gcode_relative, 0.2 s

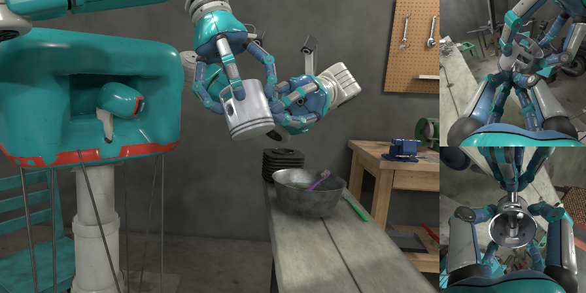R 549 20 297, 51 0 -86, 60 -71 36, 54, tips 0 -37 122, 37 0 122, 0 30 122, -31 0 122. L 562 80 278, 12 -98 -18, -70 -21 68, 0, tips 0 5 123, 6 0 124, 0 -5 124, -6 0 125. Camera 888 -312 331, -74 64 -21, 65 76 4

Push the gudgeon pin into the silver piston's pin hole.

T1 G91 G1 X0.0 Y0.0 Z0.0 A0.0 B0.0 C0.0 S38.9
T2 G91 G1 X0.9 Y-1.3 Z-0.6
